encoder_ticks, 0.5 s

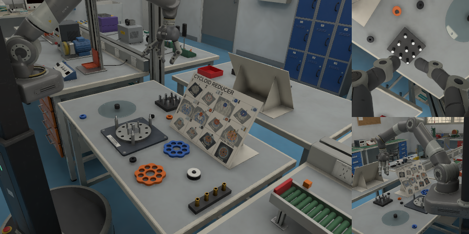R joints 39 41 17 73 -36 85 -155, 617 -313 297, -6 3 -100, -31 95 5, 23, tips 0 -29 175, 30 124 158, 0 17 176, -30 124 158. Torso joints 833. Base. Camera -510 -1119 722, 73 48 -48, 56 -83 2
2495,2516,2239,2874,1633,3019,285,23,0,-29,175,30,124,158,0,17,176,-30,124,158,833,0,0,2048

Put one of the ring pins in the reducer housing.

2518,2602,2250,2925,1679,2835,333,15,0,-25,176,30,124,156,0,22,178,-30,124,156,833,0,0,2048
